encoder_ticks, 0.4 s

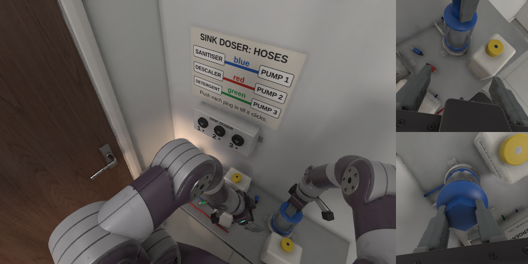R joints -9 36 33 80 -1 30 -53, 479 -125 195, 1 -1 -100, -89 45 -1, 41. L joints -17 -17 88 92 123 28 -157, 364 4 236, 37 -53 -76, -82 -58 0, 92. Torso joints 839. Base. Camera 13 41 938, 62 35 -70, 49 -87 0
1946,2458,2426,2960,2035,2392,1440,41,1856,1850,3049,3091,3444,2370,266,92,839,0,0,2048

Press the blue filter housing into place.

1947,2458,2428,2961,2039,2385,1994,31,1855,1851,3048,3091,3443,2370,266,92,839,0,0,2048
